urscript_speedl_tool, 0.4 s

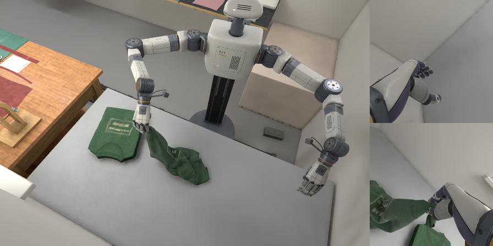R -154 987 591, -2 98 -18, -9 -18 -98, 1, tips 14 35 125, 21 51 126, 3 52 126, -13 48 122, -28 49 109. L 589 1028 340, -10 99 -14, 57 17 81, 64, tips 15 -7 124, 21 -86 125, 4 -87 126, -12 -87 122, -28 -89 109. Base. Camera 1299, 3 84 54, 100 -4 0

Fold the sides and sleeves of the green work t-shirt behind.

speedl(in_tool([0.000, 0.000, 0.000, 0.00, 0.00, 0.00]), a=5) # right
rq_move(255) # right
set_thumb([0.000, 0.000, 0.000]) # right
set_index([0.000, 0.000, 0.000]) # right
set_middle([0.000, 0.000, 0.000]) # right
set_ring([0.000, 0.000, 0.000]) # right
set_little([0.000, 0.000, 0.000]) # right
speedl(in_tool([0.000, 0.010, 0.063, 0.00, 0.00, 0.00]), a=5) # left
rq_move(84) # left
set_thumb([0.000, 0.000, 0.000]) # left
set_index([0.000, 0.000, 0.000]) # left
set_middle([0.000, 0.000, 0.000]) # left
set_ring([0.000, 0.000, 0.000]) # left
set_little([0.000, 0.000, 0.000]) # left
set_base([0.000, 0.000, 0.000])
